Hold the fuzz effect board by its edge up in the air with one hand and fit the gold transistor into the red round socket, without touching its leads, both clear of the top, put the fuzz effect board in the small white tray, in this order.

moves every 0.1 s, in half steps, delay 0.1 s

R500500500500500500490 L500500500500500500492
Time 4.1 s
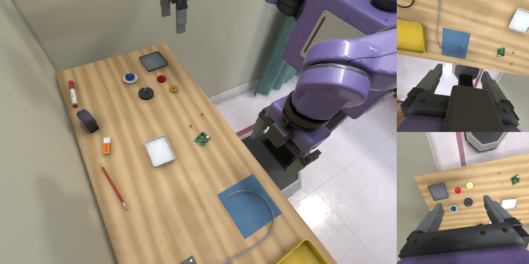C557 R484597413500600500550500414094e525574480 L544601301500600500450500586094e623517306

R503508500500488500500 L495508514500506500500
R507520498500468500474 L483524536500514500479
R514538497500442500500 L469544567500524500500
R518552495500420500495 L458562591500534500486
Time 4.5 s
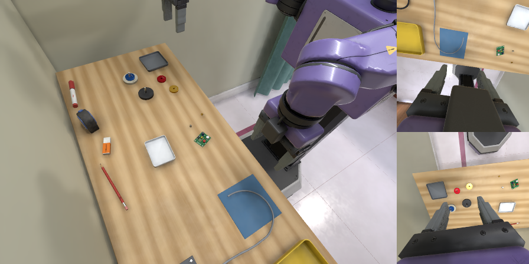C557 R485599413500600500560500420066e525575480 L543604305500600500454500589073e622518307

R521562495500406500500 L449572610500542500500
R522566493500398500500 L446576616500544500486
R525566493500396500500 L445576617501546501500
R525566493500396500500 L446578619501546501487e418552536
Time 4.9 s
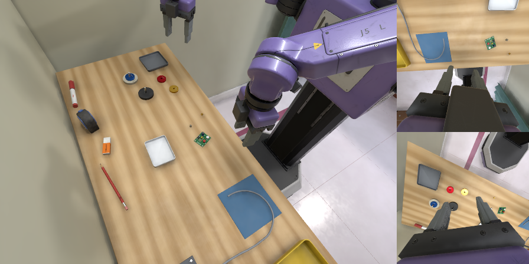C557 R489610412500600500594500465061e527577483 L534616323501600499477501597045e609522312

R525564493500396500500 L445578620501546501500e418558542
R524566492500398500500 L445578620501544501486e419566548
R524566492500398500500 L445578620501544501500e422574553
R525566493499398499500 L445578620501546501489e424590542
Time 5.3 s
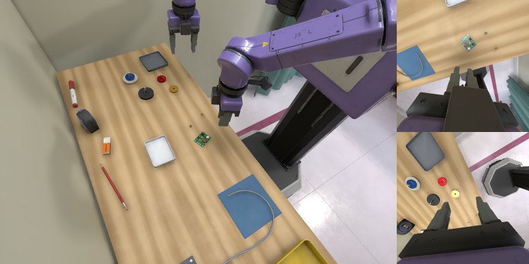C557 R493622411499600500596501528061e529579486 L524630344501600500504500600018e594532319

R522558493499406499500 L445578620500546503500e426610528
R518548495500422500500 L445578620500546503495e429632522
R513534495500448500500 L451572604500538503500e442632525
R507518498500472500500 L460564580501530501500e460620523
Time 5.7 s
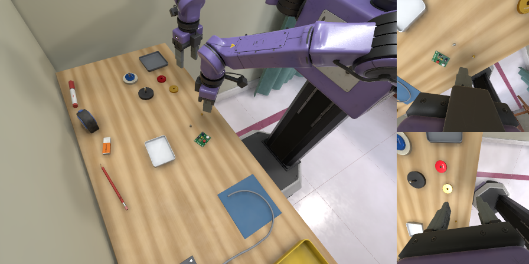C557 R497632410500600500568500574061e530581487 L514644365501600499532500595000e581551326

L474554549500518503500e475590518
L487542523e489556506
L496530507e494534497
L499516499
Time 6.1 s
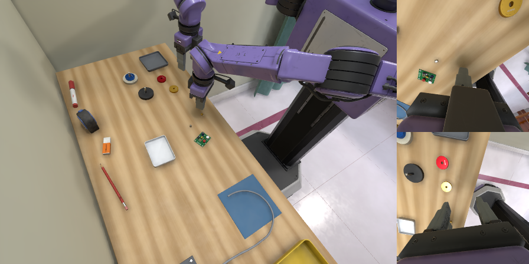C557 R497633410500600500562500579061e530581487 L510653374501600499542500591000e575568330

L499508499501500501500
hold
hold
hold
L500508500500502500500e497514497
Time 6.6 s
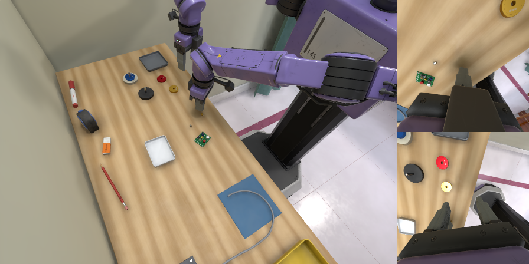C557 R497633410500600500562500579061e530581487 L510654374500600500542500591000e575571329

L500518500e498520496
L500524500500502500500e497528494
L500522500e497524497
L500516500
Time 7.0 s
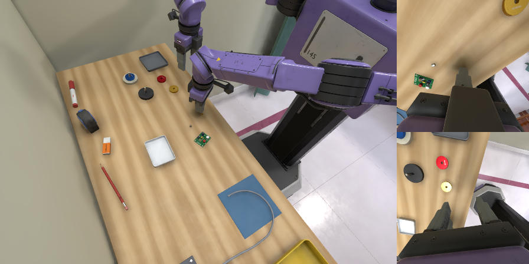C557 R497633410500600500562500579061e530581487 L510657374500600500543500590000e574574328

L500510500
L500504497
L498502493
L495502490
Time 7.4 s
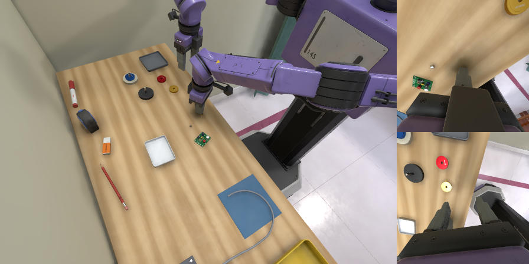C557 R497633410500600500562500579061e530581487 L510659374500600500543500590000e574576328

L495502490
L495502490
L495502490
L498500493
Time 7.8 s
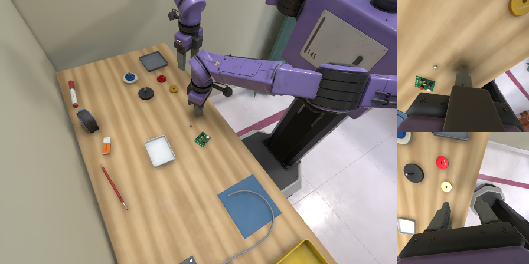C557 R497633410500600500562500579061e530581487 L509659372500600500543500590000e574576327

L498496496500502500511
L501488501500506500500
L502482504500510500513
L502484504500510500500
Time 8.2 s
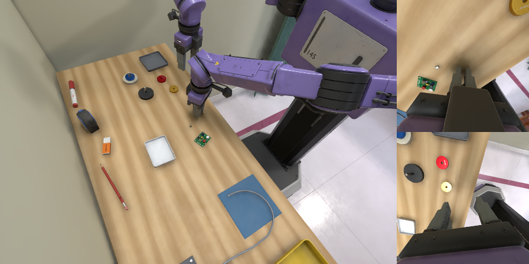C557 R497633410500600500562500579061e530581487 L509658371500600500545500589016e574576327

L502490504
L501496501500504500500
hold
hold
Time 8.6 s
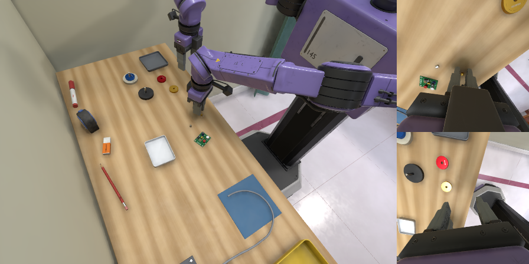C557 R497633410500600500562500579061e530581487 L509656372500600500549500587016e574574327

hold
hold
hold
hold
L500508500500506500500
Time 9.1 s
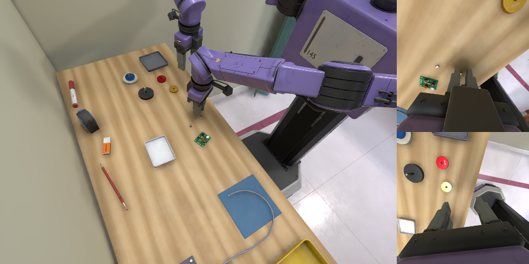C557 R497633410500600500562500579061e530581487 L509656372500600500549500587016e574574327

L500518500500512500500
L500524500500512500500
L499522499
L500516500
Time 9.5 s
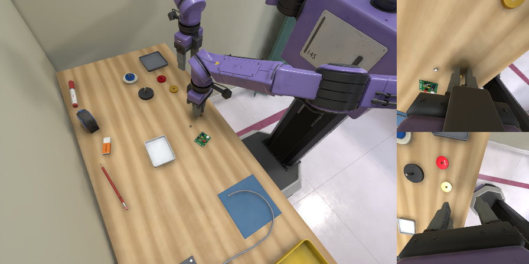C557 R497633410500600500562500579061e530581487 L509659372500600500554500584016e574576327

hold
L500504500
hold
L501500499500500500497
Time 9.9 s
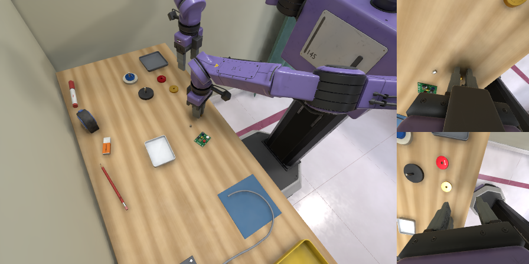C557 R497633410500600500562500579061e530581487 L509661372500600500554500584016e574577328

hold
L501500499500500500497
L500500500
L500500500500500500497
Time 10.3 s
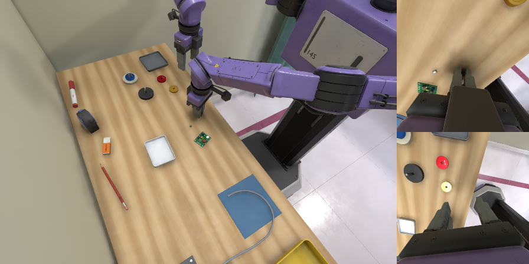C557 R497633410500600500562500579061e530581487 L509661372500600500554500584010e574577327

hold
hold
hold
L501470499500500500497
R501500496 L504444493501500501504e505464477
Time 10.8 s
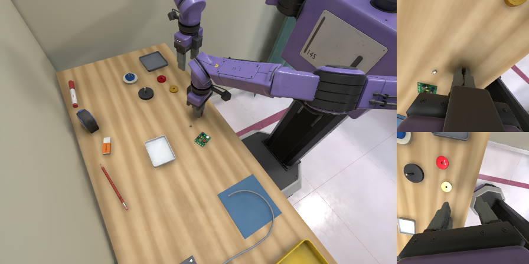C557 R497633410500600500562500579061e530581487 L509661372500600500554500584007e574577327

R506506473 L517426464506498511500e519432423
R514514446 L536428430512496522500e541414369
R523524407 L553434400518496530500e569408335
R530532378 L564442385523496534500e594420329
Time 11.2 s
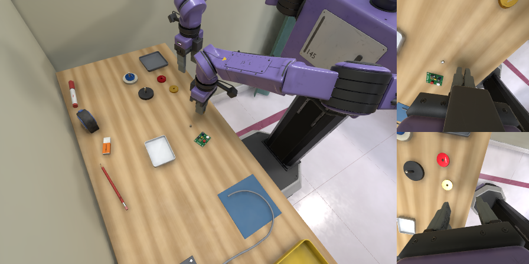C557 R498635406500600500562500579061e528582484 L511650367494600502553501585007e577567316

R533538360 L569448382523496534500e615440335
R534540355 L569448382523496534500e633460345
R536542354 L569448382523494534500e650480358
R537542355 L568450384523494534500e664504371
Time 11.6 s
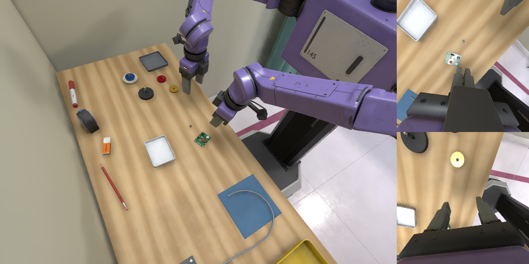C557 R503641383500600500562499579061e517585466 L523640347472595515551501586007e596555287

R536540354 L562456399520496532500
R534538355e491536362 L550466418517496526500
R528534374e500528378 L530478449511498515500
R524530400e507522403
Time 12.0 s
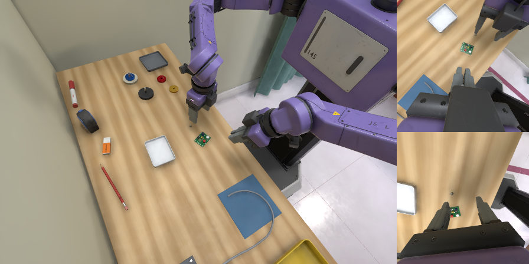C557 R510648358500600501562499579061e513590442 L534632328453585525548500588007e623556268

R514526437e507514439 L503498494501500501500
R507524466e507516466 L499500501
R502518486
R500512494
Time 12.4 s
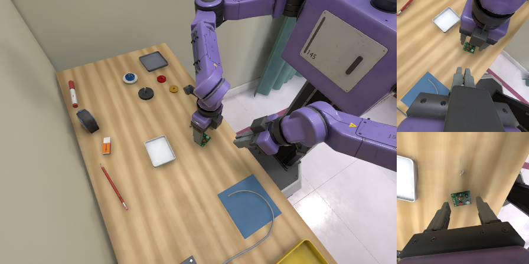C557 R513653344500600500562499579061e514593428 L535631325451583527548500588007e628558266

hold
hold
hold
hold
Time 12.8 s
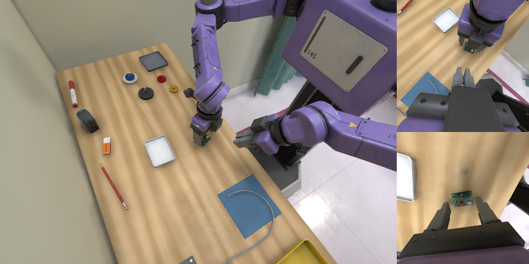C557 R513655343500600500562500579061e514594427 L535631325451583527547500588007e628558266

R501510501
R500522500
R500532500
R500532500500500500496
R500524500
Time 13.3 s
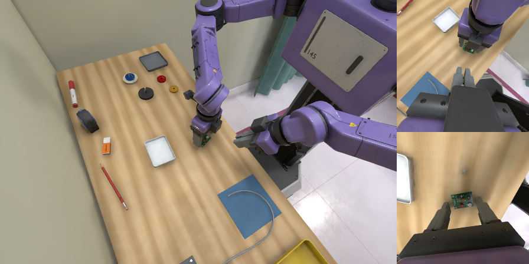C557 R513658343500600500562500579061e514596427 L535631325451583527547500588007e628558266

R500516500
R500510500
hold
hold
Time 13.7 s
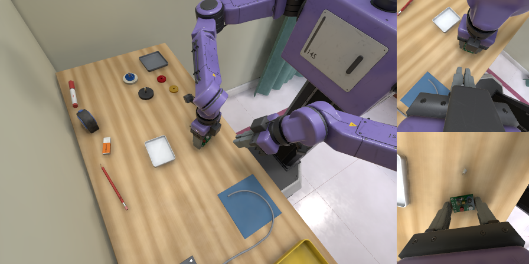C557 R513661343500600500562500579057e515598427 L535631325451583527547500588007e628558266

R501504501500500500460
R501504501501500499460
R501506501501500499460
R501504501500500500490
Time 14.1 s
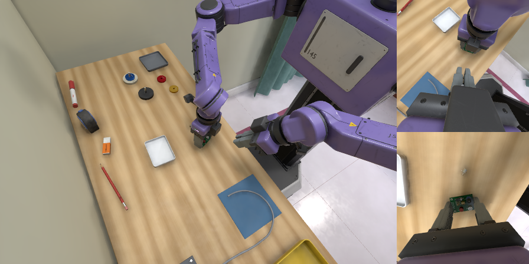C557 R513661343500600500562500579049e515597427 L535631325451583527547500588007e628558266

R500506500500500500490
R500504500501500499490
hold
hold
hold
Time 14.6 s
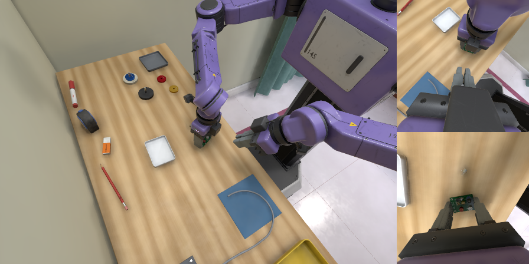C557 R513661343500600500562500579049e515597427 L535631325451583527547500588007e628558266

hold
R501482501 L485480511506498514500
R500456500498498496500 L471458523514496529500
R503420497488494481500 L454428539522494547500e518518489
R507398493477488460500 L444412552528492558500e512540484
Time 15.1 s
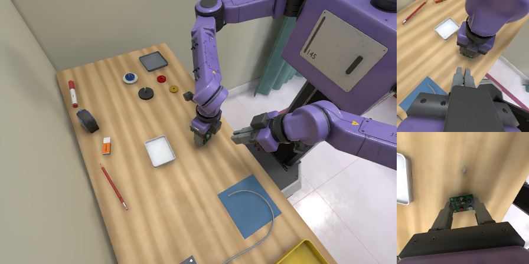C557 R513657343502600499561499579049e514596427 L532626327442576530546500589007e629558265

R509388490469482445500 L435424557528492555500e489562485
R508388488465480438500 L432454554525494544500e463578493
R505402491468482443500 L438488541515498528500e455570499
R504422493472486456500 L452508526
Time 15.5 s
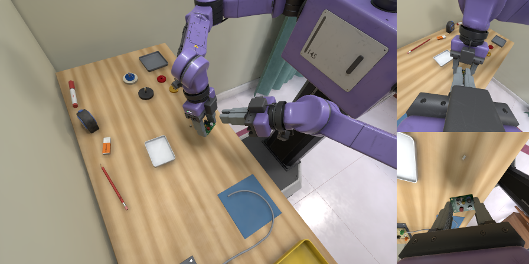C557 R515637342533593484552496585049e513594432 L521615337422551536542500591007e627567264

R504452496485490472500 L470514516
R504478498492496488500 L482512508
L492508503
R501500499499500499500 L496504502
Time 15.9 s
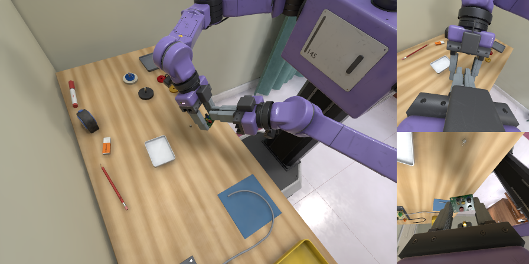C557 R515629341548585478547496588049e513593433 L515617340420547537542500591007e621573265

hold
hold
hold
L493508505
L485514508
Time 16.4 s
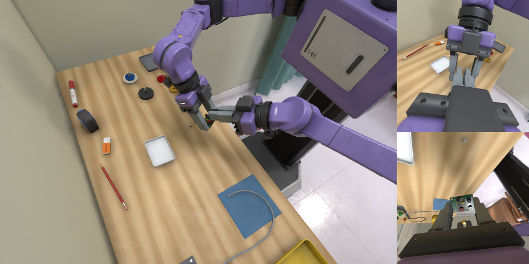C557 R515629341549584477547497588049e513594433 L515618340420547537542500591007e620574265

L481518509
L482516508
L489512506500498500500
R501498501 L494508503
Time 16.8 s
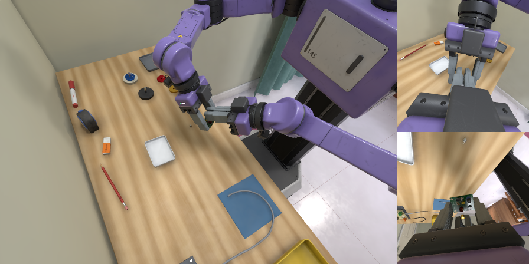C557 R515630341549584477547497588049e513594433 L512620341420547537542500591007e617576266

hold
hold
R500500500
hold
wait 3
